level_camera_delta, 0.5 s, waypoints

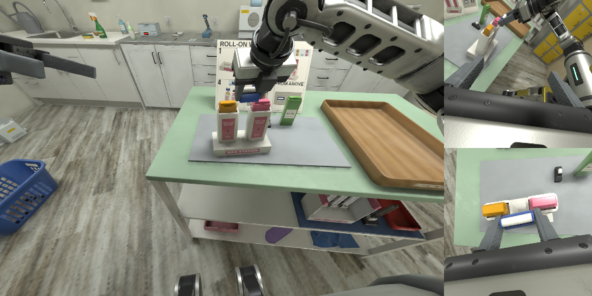R 71 180 368, -9 85 52, 99 0 16, 51. L -245 81 249, 94 33 9, 21 -34 -92, 110. Camera 403, 0 72 70, 100 0 0

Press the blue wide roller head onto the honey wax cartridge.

R446503524501507501490 L500500500
